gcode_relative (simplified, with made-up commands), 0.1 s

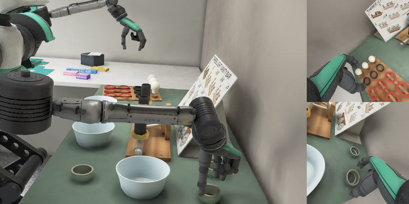R 683 -248 47, 0 -1 -100, 58 82 0, 77, tips 15 1 124, 24 92 125, 7 93 125, -10 40 66, -22 39 59. L 422 606 228, 0 0 -100, -100 6 0, 55, tips 15 -11 124, 23 -82 125, 7 -81 125, -10 -40 66, -21 -39 59. Base. Camera 534 -945 457, 0 95 -30, 100 2 6

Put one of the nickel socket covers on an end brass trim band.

T1 G91 G1 X-0.3 Y0.4 Z-6.5 A0.0 B0.0 C0.0 S65.8
T2 G91 G1 X0.0 Y0.0 Z0.0 A0.0 B0.0 C0.0 S55.6
